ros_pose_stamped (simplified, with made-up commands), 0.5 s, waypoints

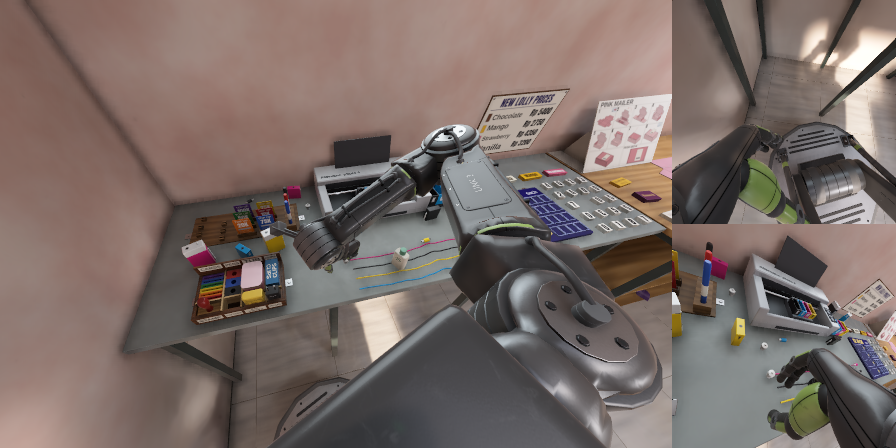R 363 -216 917, 0 3 -100, 52 -85 -2, 38, tips 15 20 125, 24 73 126, 7 73 125, -10 40 66, -21 39 60. L 109 187 631, -40 -54 -74, -85 -8 52, 96, tips 15 12 123, 21 -106 124, 4 -106 125, -13 -107 122, -28 -104 102. Base. Head -33 48. Camera 87 -43 1420, 57 -36 -74, -54 -84 0
right_pose: {position: {x: 0.3625, y: -0.2160, z: 0.9168}, orientation: {x: -0.962, y: -0.271, z: -0.004, w: 0.013}}
right_gripper: {position: 0.0377}
right_thumb: {thumb_x: 0.0147, thumb_y: 0.0203, thumb_z: 0.1246}
right_index: {index_x: 0.0236, index_y: 0.0732, index_z: 0.1257}
right_middle: {middle_x: 0.0065, middle_y: 0.0729, middle_z: 0.1250}
right_ring: {ring_x: -0.0099, ring_y: 0.0402, ring_z: 0.0657}
right_little: {little_x: -0.0212, little_y: 0.0391, little_z: 0.0599}
left_pose: {position: {x: 0.1094, y: 0.1868, z: 0.6313}, orientation: {x: 0.735, y: -0.574, z: 0.010, w: 0.362}}
left_gripper: {position: 0.0960}
left_thumb: {thumb_x: 0.0150, thumb_y: 0.0120, thumb_z: 0.1231}
left_index: {index_x: 0.0211, index_y: -0.1057, index_z: 0.1242}
left_middle: {middle_x: 0.0040, middle_y: -0.1062, middle_z: 0.1253}
left_ring: {ring_x: -0.0126, ring_y: -0.1069, ring_z: 0.1215}
left_little: {little_x: -0.0282, little_y: -0.1044, little_z: 0.1022}
base: {forward: 0.0000, left: 0.0000, turn_left: 0.000}
head: {pan: -0.572, tilt: 0.834}

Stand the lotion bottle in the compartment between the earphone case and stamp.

right_pose: {position: {x: 0.3035, y: -0.4107, z: 0.9154}, orientation: {x: -0.997, y: -0.071, z: 0.001, w: 0.006}}
right_gripper: {position: 0.0374}
right_thumb: {thumb_x: 0.0148, thumb_y: 0.0213, thumb_z: 0.1244}
right_index: {index_x: 0.0236, index_y: 0.0731, index_z: 0.1258}
right_middle: {middle_x: 0.0065, middle_y: 0.0732, middle_z: 0.1245}
right_ring: {ring_x: -0.0100, ring_y: 0.0401, ring_z: 0.0653}
right_little: {little_x: -0.0217, little_y: 0.0397, little_z: 0.0592}
left_pose: {position: {x: 0.1086, y: 0.1861, z: 0.6317}, orientation: {x: 0.735, y: -0.574, z: 0.010, w: 0.361}}
